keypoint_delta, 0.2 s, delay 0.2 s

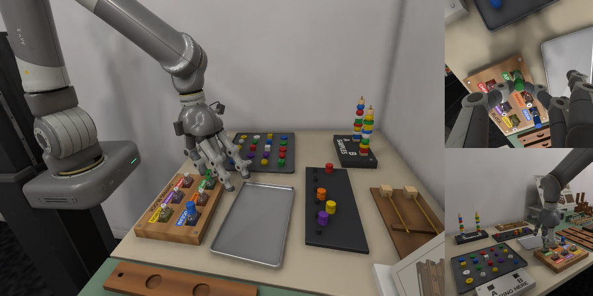R -74 314 541, 6 100 -4, 75 -7 -66, 14, tips 0 -19 175, 30 100 175, 0 18 177, -30 99 175. Base. Camera 391, -5 43 90, 99 11 0

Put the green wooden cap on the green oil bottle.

R505501504513499493468501497t500510496i500500500m500484494r500500500 B500500500
